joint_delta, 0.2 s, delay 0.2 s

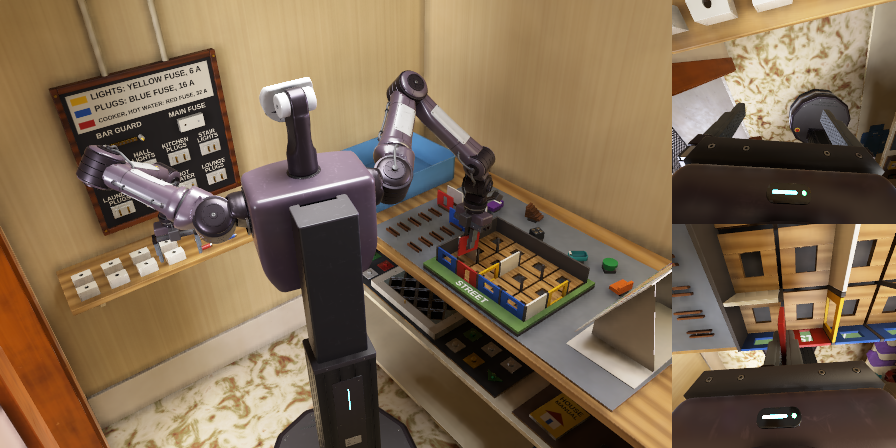R joints 121 25 111 122 49 13 19, 160 -513 128, -3 10 -99, -96 -28 0, 5. L joints -45 129 21 108 -53 16 136, 443 351 151, 0 0 -100, 0 -100 0, 110. Torso joints 750. Base. Camera -1098 226 1189, 80 -20 -56, -30 -95 -8

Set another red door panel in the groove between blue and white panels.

R494507509493496495503495 B500500500
